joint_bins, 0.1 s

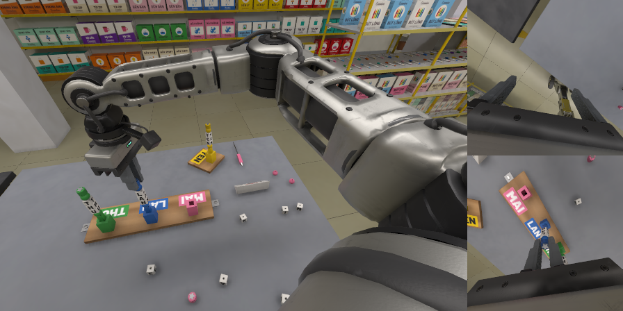R joints 96 23 -98 86 -84 85 -163, 479 -72 166, 0 0 -100, -72 70 0, 14. L joints 100 78 -94 110 -86 95 -147, 385 371 202, 0 0 -100, 0 -100 0, 110. Torso joints 467. Base. Camera 106 -53 499, 59 -48 -65, -63 -78 0

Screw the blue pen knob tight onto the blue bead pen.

130 128 126 128 129 126 139 0 128 128 128 128 128 128 128 255 128 128 128 128
